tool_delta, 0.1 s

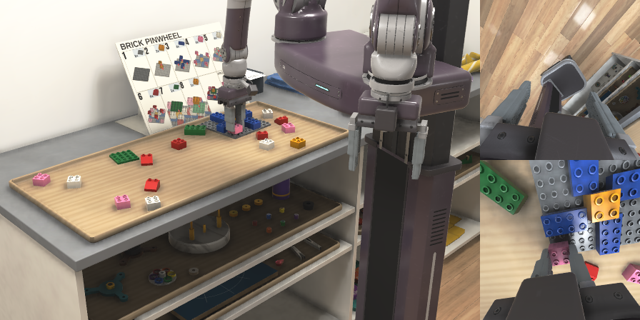R -21 700 1848, 0 100 0, 70 0 72, 30. L 240 462 1021, 0 100 -1, -94 0 34, 94. Base. Camera 742, 0 40 92, 100 1 0

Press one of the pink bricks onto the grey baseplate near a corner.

R499500505500500500490 L500500500 B500500500
